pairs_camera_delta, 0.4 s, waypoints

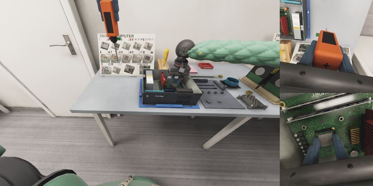R 224 -62 602, 0 75 66, -100 -2 3, 29. L -113 -290 357, 1 74 67, -99 -10 12, 42. Base. Camera 394, 0 -75 -67

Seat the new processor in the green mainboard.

R: position x=+0 y=-4 z=-4 rotation rx=-0.1 ry=+15.0 rz=+13.3 grip=-2 | L: position x=+0 y=+0 z=-1 rotation rx=+0.1 ry=+0.4 rz=+0.4 grip=-10 | base forward=+1 left=+1 turn_left=+0.0
